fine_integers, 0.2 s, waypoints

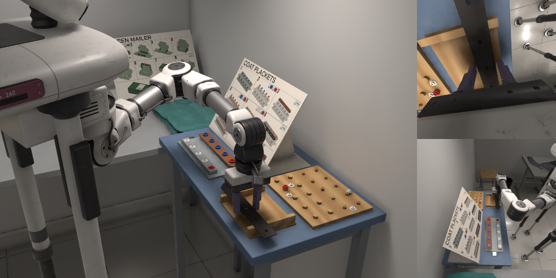R 506 -284 33, -1 0 -100, -93 36 1, 48. Camera -254 -898 741, 63 63 -46, 70 -71 -1
50551,-28444,3279,17703,-25862,-50,4776

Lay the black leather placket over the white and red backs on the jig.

50549,-28447,3178,17707,-25860,-48,3376
